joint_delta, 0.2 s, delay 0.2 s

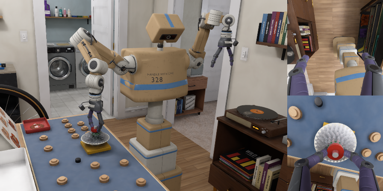R joints -10 126 -14 116 -51 21 -70, 268 -520 978, 0 0 -100, -98 -22 0, 34, tips 0 -25 146, 0 26 146. L joints 162 -3 -146 73 -81 82 -138, 361 193 1274, 0 0 -100, 0 -100 0, 126, tips 0 75 146, 0 -74 147. Torso joints 516. Base. Camera 1430 -945 1540, -82 49 -30, 50 87 5

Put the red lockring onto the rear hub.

R511455539493432485986485t500510497i500485496 B500500500
